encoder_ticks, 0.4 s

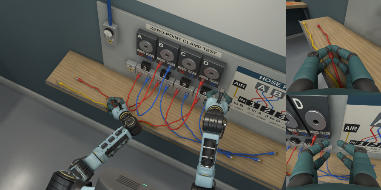R joints 53 -6 -13 95 0 -91 98, 667 -113 323, 84 11 -53, 13 -99 0, 17, tips 19 -17 131, 19 17 131, -19 17 131, -19 -17 131. L joints 23 12 -23 81 -45 -81 168, 605 348 27, 52 76 -40, 83 -56 1, 0, tips 19 2 131, 19 -6 133, -19 -12 129, -19 6 132. Torso joints 710. Base. Camera -162 -157 1559, 48 22 -85, 44 -90 2
2656,1985,1903,3130,2044,1017,3167,17,19,-17,131,19,17,131,-19,17,131,-19,-17,131,2311,2180,1785,2969,1533,1129,3957,0,19,2,131,19,-6,133,-19,-12,129,-19,6,132,710,0,0,2048

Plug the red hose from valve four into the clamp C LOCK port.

2656,1985,1903,3132,2044,1015,3167,17,19,-17,131,19,17,131,-19,17,131,-19,-16,131,2275,2204,1787,3052,1561,1116,3913,0,19,-29,106,19,42,87,-19,28,97,-19,-38,90,710,0,0,2048
